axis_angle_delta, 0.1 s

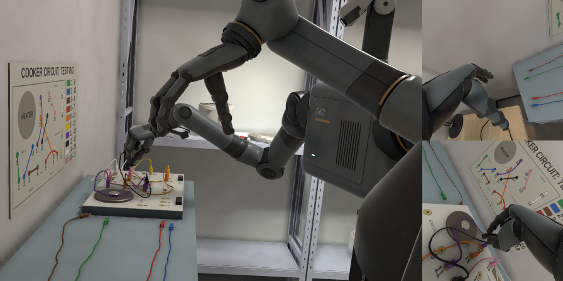R 489 -572 145, 33 -19 -93, 93 22 29, 0, tips 15 38 123, 24 57 124, 6 45 64, -14 43 56. L 547 184 372, 0 0 -100, -100 0 0, 96, tips 17 13 122, 29 -106 123, 6 -107 125, -18 -107 121. Base. Camera 769 811 468, -37 -91 -17, -93 36 8

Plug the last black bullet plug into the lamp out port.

right position: -0.3 -5.6 -0.9; rotation: -0.95 -0.19 0.24 10.6; thumb: 0.6 2.0 -0.9; index: -0.2 -2.1 -1.0; middle: 0.0 0.0 0.0; ring: 0.0 0.0 0.0
left position: 0.0 0.0 0.0
base: 0.0 0.0 0.0
